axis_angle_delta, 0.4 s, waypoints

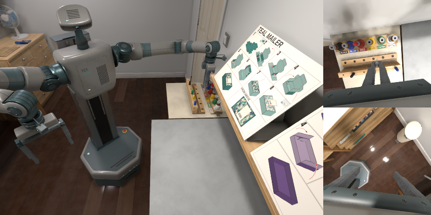R 436 -372 235, 0 0 -100, 0 -100 0, 128. L 524 588 174, 0 -1 -100, 75 -66 0, 14. Base. Camera 1061 -334 856, -55 51 -66, 68 73 0

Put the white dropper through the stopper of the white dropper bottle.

right position: 0.0 0.0 0.0; rotation: 0.85 -0.53 -0.04 0.1
left position: 13.3 -0.1 -0.1; rotation: 0.88 -0.48 -0.05 0.6; gripper: 1.2
base: 0.0 0.0 0.0
